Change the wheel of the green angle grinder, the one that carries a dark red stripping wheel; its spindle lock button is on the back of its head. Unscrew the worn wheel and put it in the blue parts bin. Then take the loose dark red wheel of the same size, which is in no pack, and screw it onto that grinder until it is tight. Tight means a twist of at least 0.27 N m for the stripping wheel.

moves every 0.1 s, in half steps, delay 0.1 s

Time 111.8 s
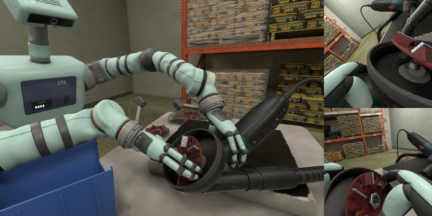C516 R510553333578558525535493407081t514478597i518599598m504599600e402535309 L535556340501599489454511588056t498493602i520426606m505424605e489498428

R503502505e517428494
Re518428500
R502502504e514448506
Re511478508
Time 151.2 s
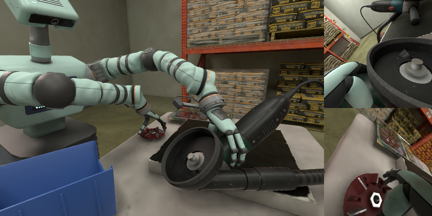C516 R486577426492600495585510552081t513477597i518608592m503601600e431515355 L535556340501599489455510588056t499494603i521427605m506424606e489497428

Rt499504501i500489507m500496501
Rt499506503i500493503
Rt500504502i500498501
hold
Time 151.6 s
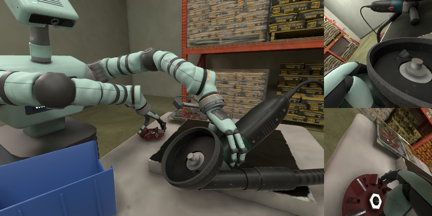C516 R486577426492600495585510552081t513476595i518599598m503599600e431515355 L535556340501599489455510589056t500494603i521427605m506424606e489497428

Rt500503502
hold
hold
hold
hold
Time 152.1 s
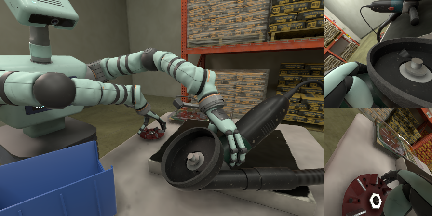C516 R486577426492600495585510552081t513476596i518600597m503599600e431515355 L535556340501599489455510589056t500494603i521427605m506425606e489497428

hold
Rt500503501i499496502m500495501
Rt500504502
hold
Rt499506503i500494503m501494502
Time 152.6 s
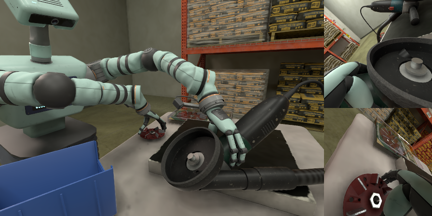C516 R486577426492600495585510552081t514478596i517601597m503600600e431515355 L535556340501599489455510589056t500494603i521427605m506425606e489497428

hold
Rt499508503i500493503m501493502
Rt500504502i500497502m500497501
R496496500t501500500i500501500m499500500
R495488498t500499499i500501499m500501499
